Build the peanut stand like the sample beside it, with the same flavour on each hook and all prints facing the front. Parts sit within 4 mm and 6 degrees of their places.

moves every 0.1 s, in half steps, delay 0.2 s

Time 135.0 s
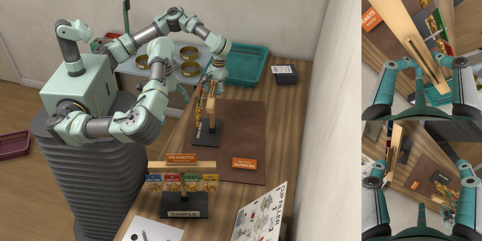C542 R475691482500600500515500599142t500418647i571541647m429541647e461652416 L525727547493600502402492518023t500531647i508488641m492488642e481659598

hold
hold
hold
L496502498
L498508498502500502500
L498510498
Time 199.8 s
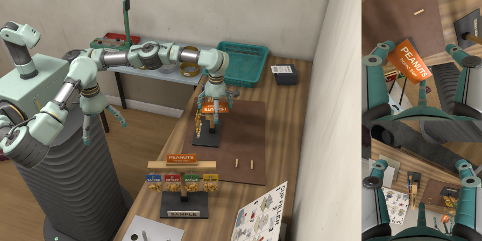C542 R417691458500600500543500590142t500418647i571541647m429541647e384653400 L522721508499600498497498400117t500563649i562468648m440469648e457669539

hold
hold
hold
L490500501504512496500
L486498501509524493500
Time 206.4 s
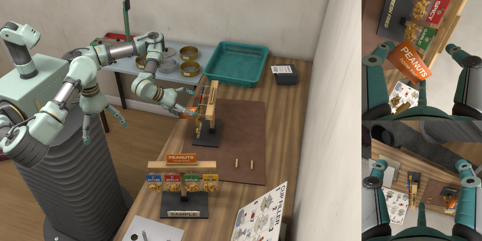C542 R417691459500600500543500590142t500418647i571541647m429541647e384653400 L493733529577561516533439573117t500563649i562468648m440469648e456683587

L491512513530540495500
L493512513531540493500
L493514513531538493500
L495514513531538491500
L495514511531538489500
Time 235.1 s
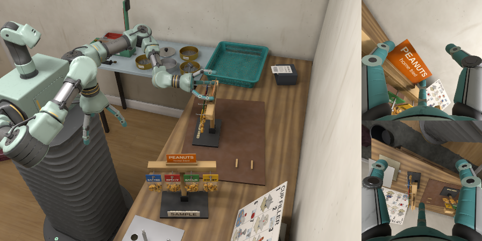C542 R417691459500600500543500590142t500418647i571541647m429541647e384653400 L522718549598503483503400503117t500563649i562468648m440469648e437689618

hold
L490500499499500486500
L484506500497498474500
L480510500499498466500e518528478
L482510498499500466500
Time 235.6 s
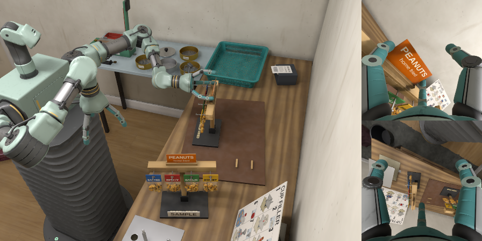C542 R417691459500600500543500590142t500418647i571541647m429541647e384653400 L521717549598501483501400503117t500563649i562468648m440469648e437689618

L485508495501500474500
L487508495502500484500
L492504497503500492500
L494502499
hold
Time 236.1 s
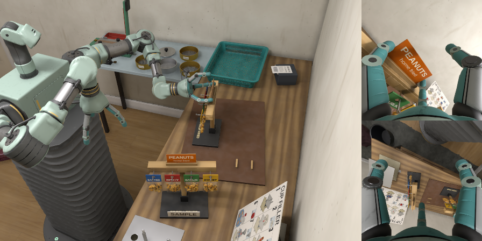C542 R417691459500600500543500590142t500418647i571541647m429541647e384653400 L519720548597481483481402504117t500563649i562468648m440469648e439695615

L498498498
hold
hold
hold
L500494498501500506500
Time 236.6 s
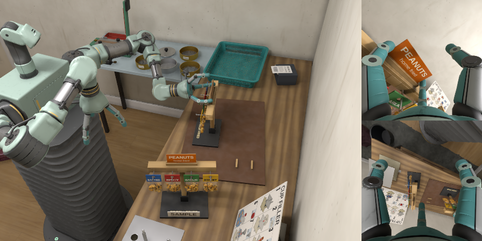C542 R417691459500600500543500590142t500418647i571541647m429541647e384653400 L518720548596480483480402503117t500563649i562468648m440469648e440695614

L502494498501500510500
L502494498501500512500
L502496498503500512500
hold
hold
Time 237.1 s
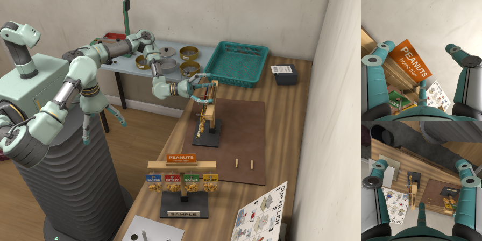C542 R417691459500600500543500590142t500418647i571541647m429541647e384653400 L519720548597484483484401502117t500563649i562468648m440469648e439694615

L498496498500500502500
hold
hold
hold
Lt500501500i491502502m508501502
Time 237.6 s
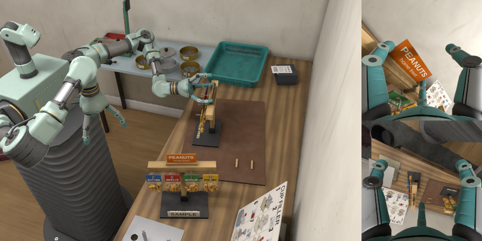C542 R417691459500600500543500590142t500418647i571541647m429541647e384653400 L520720548598488483488401501117t500563649i562468648m440469648e439693615

Lt500506500i496499501m503498501
Lt500511498i502495499m497495499
Lt500512498i504494498m495494498
Li505495498m495494498
hold
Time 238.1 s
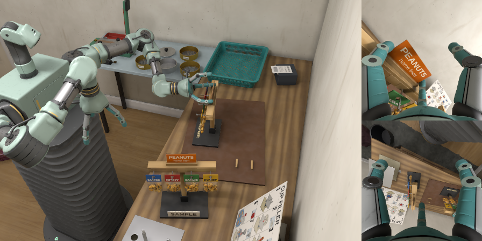C542 R417691459500600500543500590142t500418647i571541647m429541647e384653400 L520720548598488483488401501126t500571648i562465648m438466648e439693615

Li501499500m498499500
hold
Lm500501500
hold
L494496501
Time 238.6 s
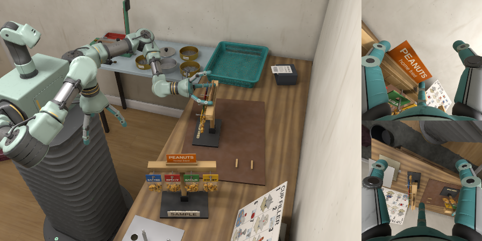C542 R417691459500600500543500590142t500418647i571541647m429541647e384653400 L520720548598488483488401501137t500577647i566462647m433462646e439693615

L488494501
L480492502
L472490503
L470490503
L476492502
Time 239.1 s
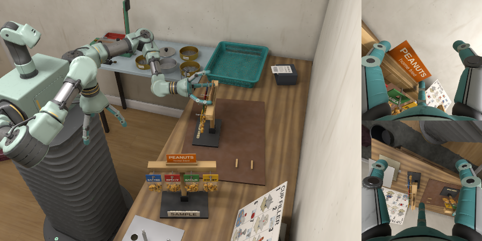C542 R417691459500600500543500590142t500418647i571541647m429541647e384653400 L518720548598488483488401501137t500577647i566462647m434462646e439693616

hold
L492496501
hold
hold
hold
L474484503
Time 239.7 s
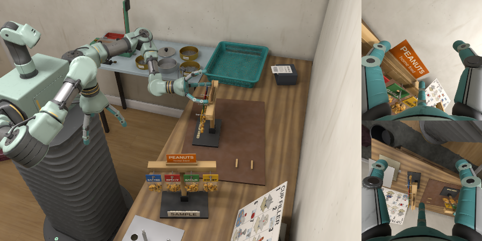C542 R417691459500600500543500590142t500418647i571541647m429541647e384653400 L515719549598488483488401501137t500577647i566462647m434462646e437693618

L452470507
L435458511
L429454511
L429456511
L435460509
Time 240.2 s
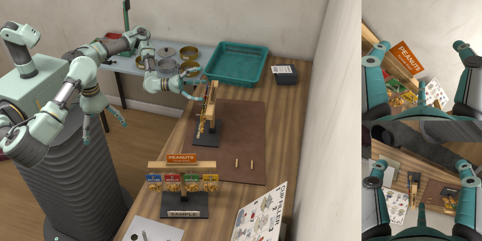C542 R417691459500600500543500590142t500418647i571541647m429541647e384653400 L508715550598488483488401501137t500577647i566462647m434462646e434693621

L452470507
L470480503
hold
hold
hold
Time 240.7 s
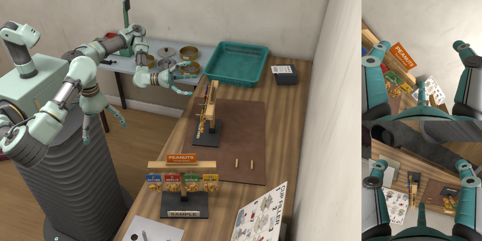C542 R417691459500600500543500590142t500418647i571541647m429541647e384653400 L498709552598488483488401501137t500577647i566462647m434462646e428692627

hold
hold
hold
hold
hold
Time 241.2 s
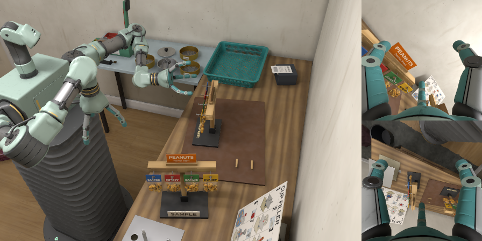C542 R417691459500600500543500590142t500418647i571541647m429541647e384653400 L497709552598488483488401501137t500577647i566462647m434462646e428692627

hold
hold
hold
hold
hold
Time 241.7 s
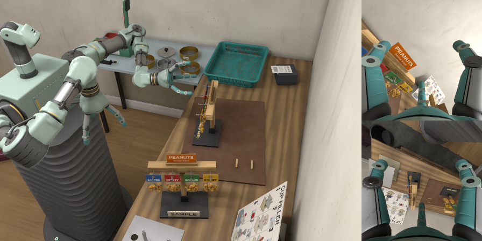C542 R417691459500600500543500590142t500418647i571541647m429541647e384653400 L497709552598488483488401501137t500577647i566462647m434462646e428692627

done
